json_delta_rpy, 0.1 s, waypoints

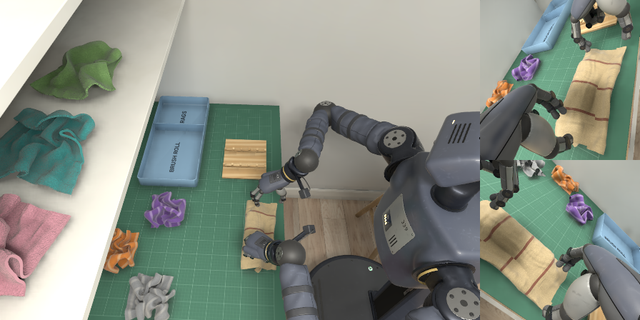R 439 -179 847, -2 0 -100, 100 9 -2, 65, tips 15 6 124, 24 86 125, 6 86 125, -10 40 66, -22 39 60. L 469 14 855, 1 -1 -100, -71 70 -1, 32, tips 15 -23 124, 24 -70 125, 6 -70 125, -10 -40 66, -21 -39 60. Base. Camera 513 447 1840, 3 -63 -78, -100 -4 0

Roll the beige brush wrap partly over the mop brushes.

{"right": {"position": {"x": -6.0, "y": -0.3, "z": -4.0}, "rotation": {"roll": 0.2, "pitch": -0.7, "yaw": 1.7}, "grip": 0.57, "thumb": {"thumb_x": 0.0, "thumb_y": 5.1, "thumb_z": 0.0}, "index": {"index_x": 0.0, "index_y": -6.8, "index_z": -0.1}, "middle": {"middle_x": 0.0, "middle_y": -6.5, "middle_z": 0.0}, "ring": {"ring_x": -0.1, "ring_y": 0.2, "ring_z": -0.9}, "little": {"little_x": 0.5, "little_y": -0.7, "little_z": -0.2}}, "left": {"position": {"x": -12.0, "y": -0.5, "z": -4.0}, "rotation": {"roll": 0.0, "pitch": -0.3, "yaw": 9.3}, "grip": 0.33, "thumb": {"thumb_x": -0.1, "thumb_y": -0.1, "thumb_z": 0.0}, "index": {"index_x": 0.0, "index_y": 0.1, "index_z": 0.0}, "middle": {"middle_x": 0.0, "middle_y": 0.1, "middle_z": 0.0}, "ring": {"ring_x": 0.0, "ring_y": 0.0, "ring_z": 0.1}, "little": {"little_x": 0.5, "little_y": -0.1, "little_z": 0.5}}, "base": {"forward": 0.0, "left": 0.0, "turn_left": -0.1}}
